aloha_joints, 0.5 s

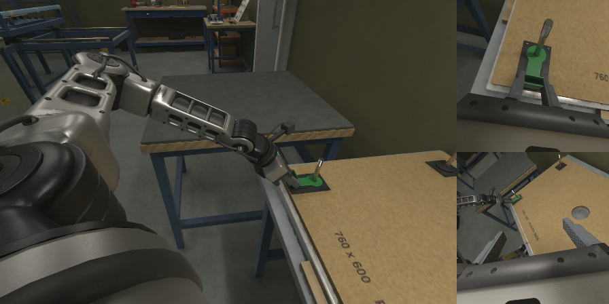R joints 91 108 -50 134 -44 66 0, 297 -258 1137, 52 62 -58, 63 -74 -22, 110. L joints 95 72 -121 113 -117 22 24, 488 262 828, 59 -37 -71, -53 -85 0, 29. Torso joints 348. Base. Head 50 38. Camera 96 66 1234, 51 60 -62, 77 -64 0
[1.655, 1.256, -2.107, 1.964, -2.048, 0.391, 0.419, 0.27, 1.582, 1.893, -0.872, 2.337, -0.776, 1.147, -0.005, 1.00, 0.348, 0.000, 0.000, 0.000, 0.872, 0.664]

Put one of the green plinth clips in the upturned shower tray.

[1.648, 1.257, -2.100, 1.968, -2.073, 0.397, 0.448, 0.42, 1.582, 1.893, -0.872, 2.338, -0.776, 1.147, -0.005, 1.00, 0.348, 0.000, 0.000, 0.000, 0.872, 0.664]
